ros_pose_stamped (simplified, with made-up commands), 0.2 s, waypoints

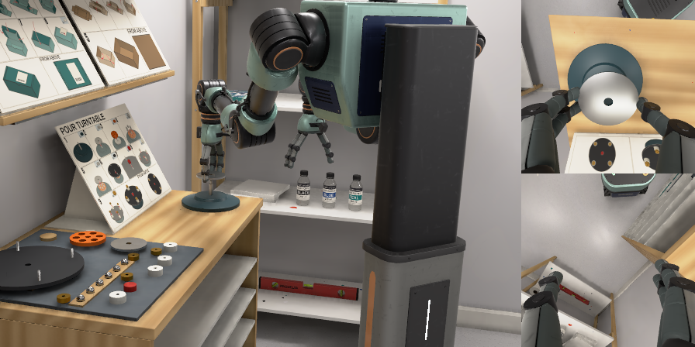R 594 -182 109, 0 0 -100, 0 100 0, 126, tips 0 -75 146, 12 74 147, -12 74 147. L 614 140 95, 0 0 -100, -74 67 0, 75, tips 0 48 145, 12 -44 146, -12 -44 146. Base. Camera -1165 941 595, 85 -46 -25, -47 -88 3
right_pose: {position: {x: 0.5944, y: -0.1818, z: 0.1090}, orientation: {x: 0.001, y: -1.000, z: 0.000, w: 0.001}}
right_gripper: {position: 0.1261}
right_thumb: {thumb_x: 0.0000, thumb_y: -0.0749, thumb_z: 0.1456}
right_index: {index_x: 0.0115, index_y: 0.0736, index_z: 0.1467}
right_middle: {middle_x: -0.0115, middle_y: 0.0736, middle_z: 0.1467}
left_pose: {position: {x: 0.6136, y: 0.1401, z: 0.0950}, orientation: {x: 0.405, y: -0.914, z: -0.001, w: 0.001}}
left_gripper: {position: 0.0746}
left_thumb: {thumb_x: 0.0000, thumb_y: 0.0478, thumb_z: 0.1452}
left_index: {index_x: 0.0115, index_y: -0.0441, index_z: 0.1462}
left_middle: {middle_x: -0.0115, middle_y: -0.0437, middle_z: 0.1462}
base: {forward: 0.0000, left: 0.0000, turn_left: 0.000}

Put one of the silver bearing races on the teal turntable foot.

right_pose: {position: {x: 0.5938, y: -0.1813, z: 0.1094}, orientation: {x: 0.001, y: -1.000, z: 0.000, w: 0.000}}
left_pose: {position: {x: 0.6174, y: 0.1349, z: 0.0919}, orientation: {x: 0.406, y: -0.914, z: 0.001, w: 0.001}}
left_gripper: {position: 0.0600}
left_thumb: {thumb_x: 0.0000, thumb_y: 0.0184, thumb_z: 0.1403}
left_index: {index_x: 0.0115, index_y: -0.0205, index_z: 0.1433}
left_middle: {middle_x: -0.0115, middle_y: -0.0205, middle_z: 0.1432}
